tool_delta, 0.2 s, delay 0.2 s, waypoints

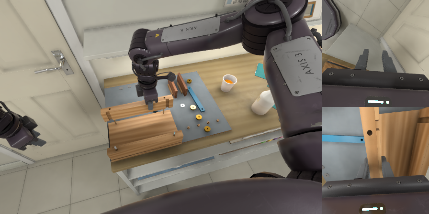R -46 532 401, 0 100 0, 26 0 -97, 26. L -428 510 232, -5 98 17, -72 -15 68, 32. Base. Head -16 54. Camera 660, 0 81 59, 100 0 0

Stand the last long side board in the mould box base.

R501500528501500500474 L500500500 B500501500
